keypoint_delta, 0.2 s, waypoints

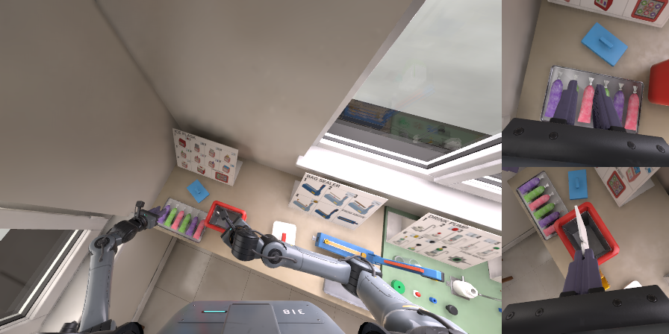R -86 719 30, -34 89 31, 67 0 74, 2. L -468 895 106, 18 85 50, 94 0 -34, 26. Base. Head 0 69. Camera 1103, 0 93 36, 100 0 0

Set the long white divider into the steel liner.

R488500521496500489485500485 L500500500 B500500500
